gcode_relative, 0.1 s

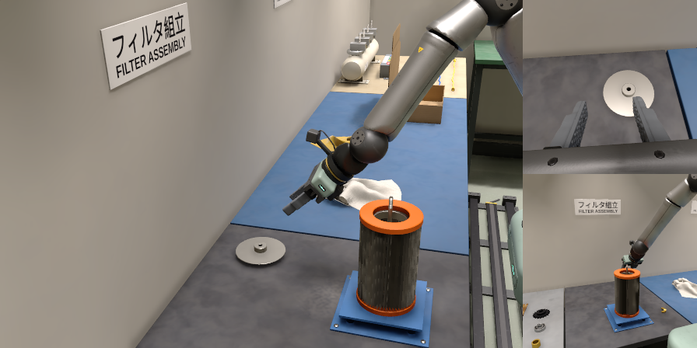R 611 138 976, 73 1 -69, 3 -100 1, 52. Camera 309 1178 1545, 31 -86 -42, -95 -32 -4

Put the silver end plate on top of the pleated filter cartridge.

G91 G1 X13.2 Y-7.4 Z-18.6 A0.0 B0.2 C-0.4 S51.9
